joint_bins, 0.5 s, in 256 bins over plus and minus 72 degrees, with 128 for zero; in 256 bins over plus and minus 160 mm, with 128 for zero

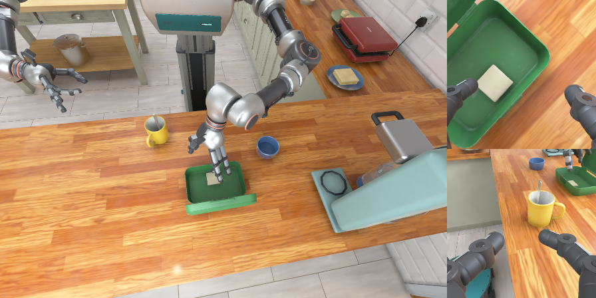R joints 53 90 -80 100 -15 69 154, 435 -373 207, 8 95 -31, 100 -6 7, 34, tips 0 -26 145, 23 103 129, 0 25 147, -23 103 129. L joints 76 24 -74 73 -106 73 -86, 682 62 119, 28 -27 -92, -68 -74 1, 88, tips 0 54 145, 23 -98 133, 0 -52 147, -23 -98 133. Torso joints 798. Base. Camera 1001 94 742, -50 6 -86, 3 100 5

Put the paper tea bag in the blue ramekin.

128 128 128 128 128 128 128 69 128 128 128 128 128 128 128 128 128 128 128 128 133 119 126 111 128 142 152 180 128 128 128 128 128 128 128 128 128 128 128 128 128 128 128 128
